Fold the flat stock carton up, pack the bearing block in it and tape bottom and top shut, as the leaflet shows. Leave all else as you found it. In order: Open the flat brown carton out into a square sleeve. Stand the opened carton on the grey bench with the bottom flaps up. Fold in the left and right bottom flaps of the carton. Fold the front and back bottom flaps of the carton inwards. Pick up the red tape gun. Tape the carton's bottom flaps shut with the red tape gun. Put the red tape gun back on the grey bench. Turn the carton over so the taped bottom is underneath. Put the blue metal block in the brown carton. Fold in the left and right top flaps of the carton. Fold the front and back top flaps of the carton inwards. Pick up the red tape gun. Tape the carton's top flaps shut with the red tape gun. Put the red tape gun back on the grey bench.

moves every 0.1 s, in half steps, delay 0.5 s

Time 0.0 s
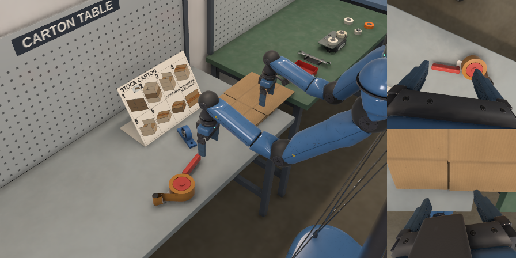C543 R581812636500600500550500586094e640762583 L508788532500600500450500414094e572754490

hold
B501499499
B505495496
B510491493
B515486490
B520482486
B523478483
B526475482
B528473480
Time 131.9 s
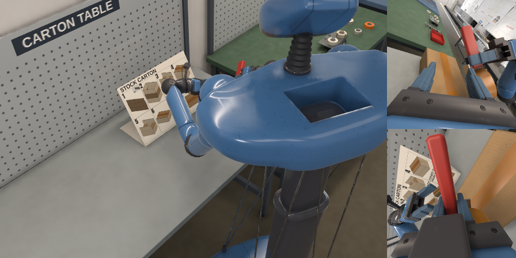C543 R539785625446572544578562494026e602799551 L518778629589522540546459421066e496788535

R492548474465546490500 L489458482499500502500
R495528483479530495500 L493474489
R498506493
hold
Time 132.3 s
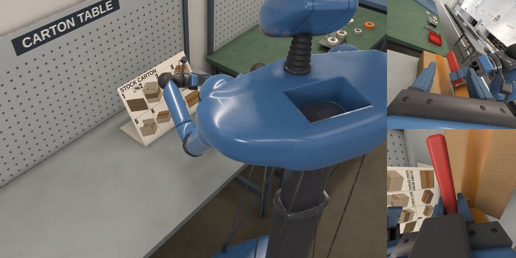C543 R537798620466587535573548451026e596798551 L516768624589524540546459421066e494787535

hold
L501498498
R501496498497500501500
B499501501
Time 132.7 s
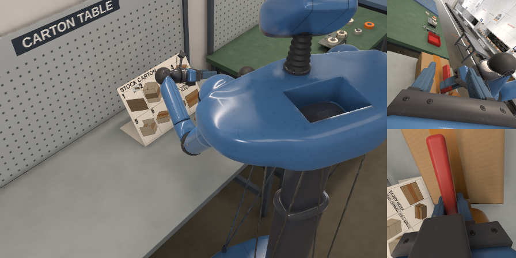C543 R536804617476593529564538433026e593797552 L514763623588524540547459422066e493786535

R500498500497500503500 B496505503
B492510506
B487515509
B482520512
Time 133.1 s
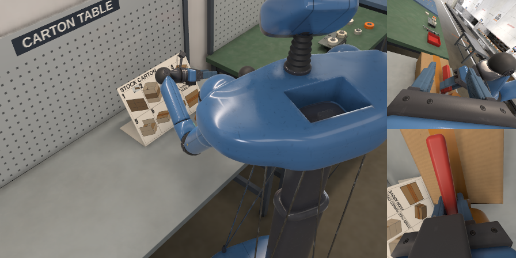C543 R536804617476593529564538433026e593797552 L514763622589524540546459422066e493786535

B478525514
B475528516
R499494496 B473531519
B470534521
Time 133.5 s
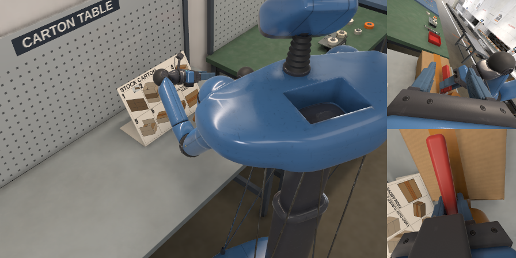C543 R531804613474593528564538433026e590797548 L510763618588525541548459422066e490786530

B467537522
B465539524
B465540525
B464540524
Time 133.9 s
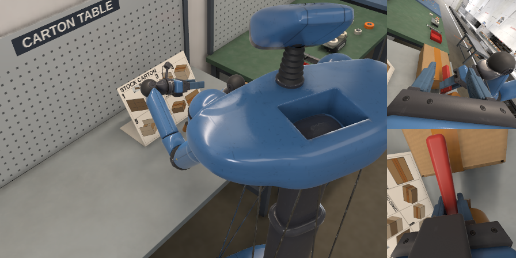C543 R517804595473593527568538437026e579797534 L496763599586524546552459425066e480786511

B464540524
B465539524
B467537523
B468536522
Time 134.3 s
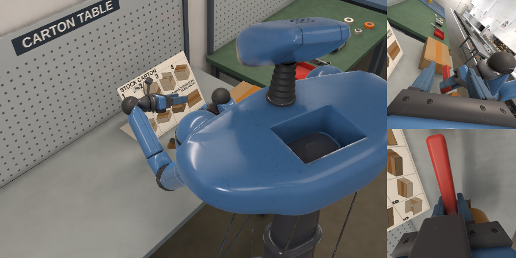C543 R497803567471593524573538443026e566797514 L475763569582524552557459429066e469786484

B471533520
B474530518
B478526515
B481521513
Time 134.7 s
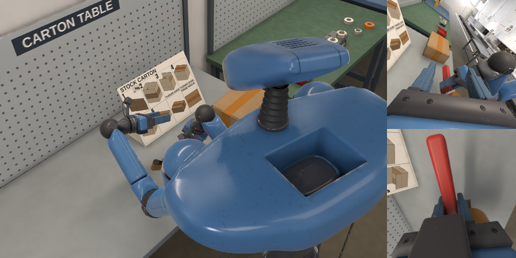C543 R483803544470593523576538447026e553797493 L461763545578524557562459433066e459786455

B485516510
B490512507
B495507504
hold
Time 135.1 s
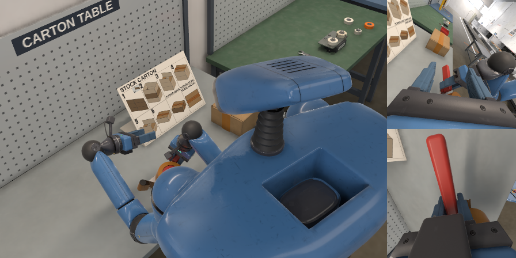C543 R471803521468593521579538452026e545797476 L449763520575524562566459437066e453786433

hold
hold
hold
L501498496
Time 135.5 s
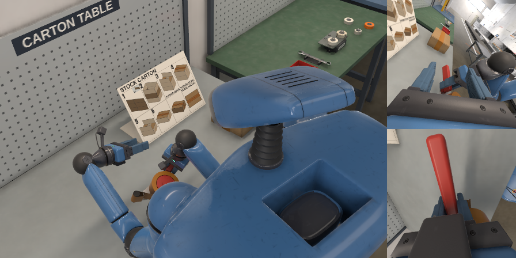C543 R468803514468592520580538454026e542797469 L446763513573524564567459438066e451786424

hold
hold
hold
hold
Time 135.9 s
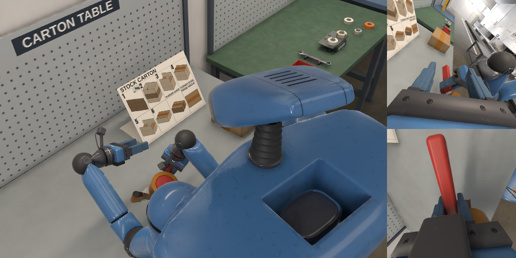C543 R468804515468593520580538454026e542797469 L446763514573524563567459438066e451786424

R520522528496500492500
R540546556493500485500
R547554565489502482500
R547554565488502479500
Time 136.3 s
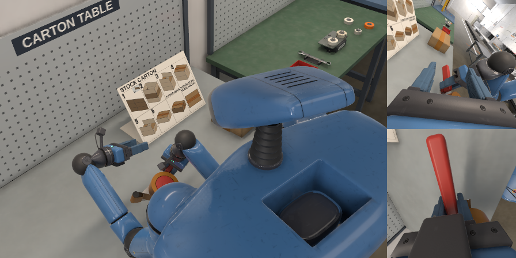C543 R468804514468593520580538454026e542797469 L446763513573524564567459438066e451786424

R545552560486500478500
R540548554486500480500
R530548536485502482500
R519550517484500484500
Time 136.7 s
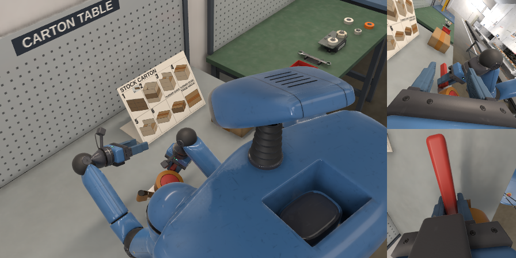C543 R475812524477596516583528452026e543796472 L446763513573524564567459438066e451786424

R509550503485500488500
R505544498490500492500
R501532496
R501520498
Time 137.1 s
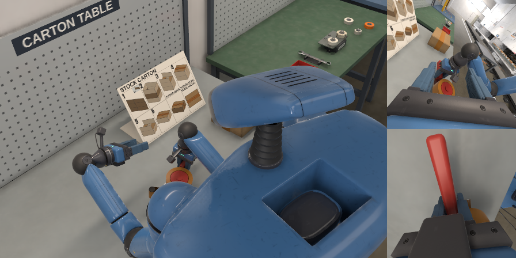C543 R483824536493600507586510450026e541793480 L446763513573524564567459438066e451786424

R501508498497500501500
hold
hold
hold
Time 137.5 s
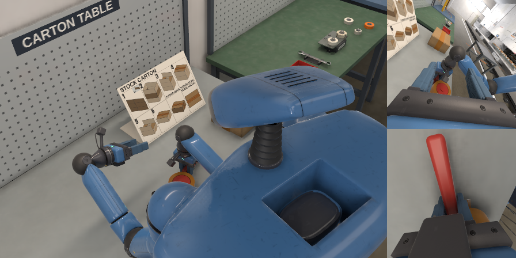C543 R484835536500600500586500450026e540792481 L446763513573524564567459438066e451786424

R500498500
hold
hold
hold
hold
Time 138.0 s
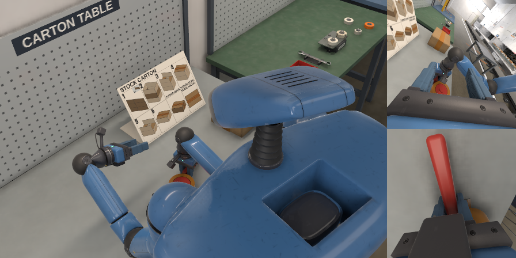C543 R484836536500600500586500450026e541792481 L446763513573524564567459438066e451786424

hold
hold
hold
R500500500500500500524
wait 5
R501490498501500503500
R497458501509500510500
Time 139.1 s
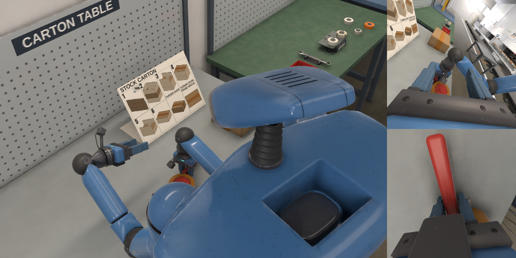C543 R484836536500600500586500450046e540792481 L446763513573524564567459438066e451786424

R497428503517500517500
R495412502521500520500
R496410499520500522500
R502418488520500522500
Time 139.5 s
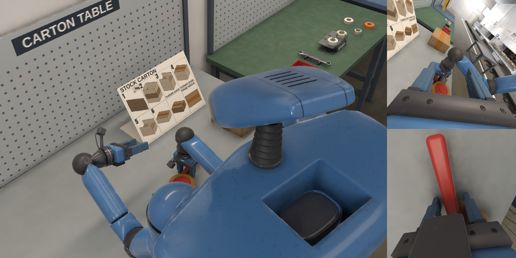C543 R484834536498600501586502450050e541792481 L446763513573524563567459438066e451786424

R509428474521500520500
R516438455519500519500
R521450446517500519500
R514472465
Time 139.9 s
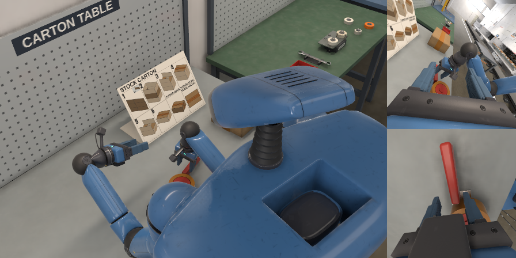C543 R484817537485598515585521451050e544795478 L446763513573524563567459438066e451786424

R504492489503500503500
hold
hold
hold
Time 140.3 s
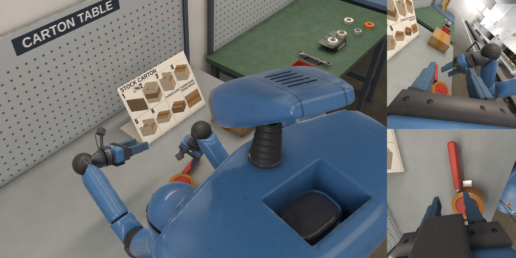C543 R487803527469591529580541456050e551799469 L446763513573524563567459438066e451786424

hold
R503500499
hold
hold
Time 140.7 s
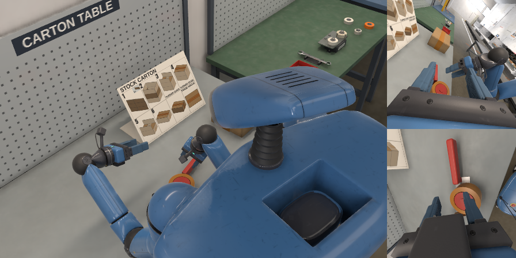C543 R487803527469590530580542456050e552800468 L446763513573524563567459438066e451786424

hold
hold
hold
hold
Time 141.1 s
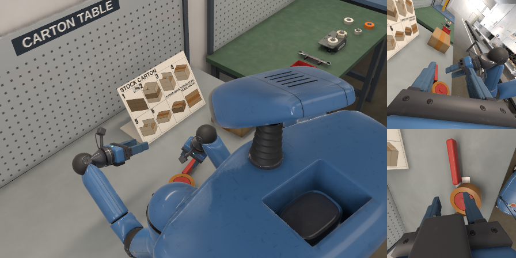C543 R487803527469590530580542456050e552800468 L446763513573524564567459438066e451786424

hold
hold
hold
hold
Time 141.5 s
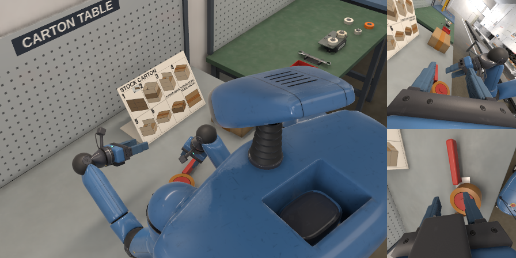C543 R487803527469590530580542456050e552800468 L446763513573524563567459438066e451786424

hold
hold
hold
hold
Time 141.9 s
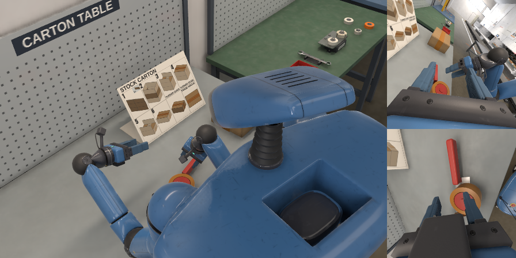C543 R487803527469590530580542456050e552800468 L446763513573524564567459438066e451786424

hold
hold
hold
hold
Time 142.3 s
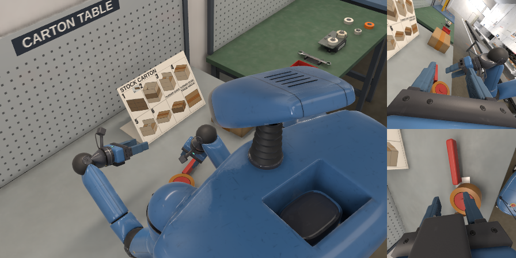C543 R487803527469590530580542456050e552800468 L446763513573524564567459438066e451786424

done
